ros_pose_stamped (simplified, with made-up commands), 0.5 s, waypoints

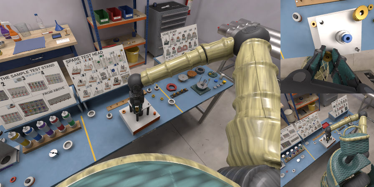R 593 -138 207, 0 0 -100, -16 -99 0, 21. Head -16 48. Camera 126 -23 884, 64 -19 -74, -28 -96 0
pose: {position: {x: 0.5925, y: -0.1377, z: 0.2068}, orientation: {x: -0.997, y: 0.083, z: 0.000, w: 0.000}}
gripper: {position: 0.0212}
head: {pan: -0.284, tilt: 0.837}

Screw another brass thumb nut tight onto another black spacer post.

pose: {position: {x: 0.5927, y: -0.1381, z: 0.2065}, orientation: {x: -0.824, y: 0.567, z: 0.000, w: -0.002}}
gripper: {position: 0.0125}
